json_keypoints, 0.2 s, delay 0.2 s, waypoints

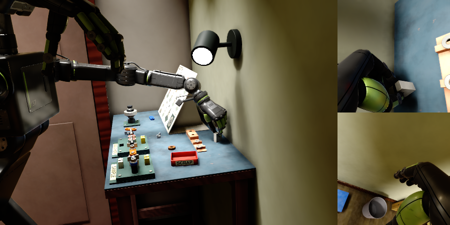R 442 -488 416, -1 0 -100, 100 0 -1, 96, tips 15 -12 123, 21 106 124, 4 106 125, -13 107 122, -28 104 102. L 709 229 39, 19 16 -97, -63 78 1, 3, tips 15 -34 124, 16 -60 125, 7 -44 67, -10 -40 60, -21 -41 54. Base. Camera 613 -960 459, -8 96 -26, 99 6 -8
{"right": {"points": [443.1, -488.2, 536.4, 383.9, -488.3, 417.0, 499.9, -488.2, 415.8], "thumb": [14.9, -12.0, 123.1], "index": [21.1, 105.6, 124.2], "middle": [3.9, 106.3, 125.3], "ring": [-12.5, 106.7, 121.6], "little": [-28.2, 104.4, 102.2]}, "left": {"points": [685.6, 209.6, 155.2, 701.5, 238.2, 39.2, 716.0, 220.5, 39.0], "thumb": [15.3, -33.9, 124.0], "index": [16.2, -59.6, 125.0], "middle": [6.6, -44.1, 67.3], "ring": [-9.7, -40.3, 59.6], "little": [-20.9, -40.6, 53.8]}, "base": [0.0, 0.0, 0.000]}

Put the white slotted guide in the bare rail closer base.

{"right": {"points": [442.2, -488.3, 536.3, 383.9, -488.3, 416.5, 499.9, -488.3, 416.2]}, "left": {"points": [683.5, 209.4, 159.9, 700.6, 237.0, 43.9, 713.3, 221.3, 43.8], "thumb": [16.2, -45.3, 120.1], "index": [17.7, -48.7, 121.4], "middle": [6.6, -44.0, 66.1], "ring": [-9.7, -41.3, 57.4], "little": [-20.8, -40.5, 52.5]}, "base": [-0.1, 0.0, 0.000]}
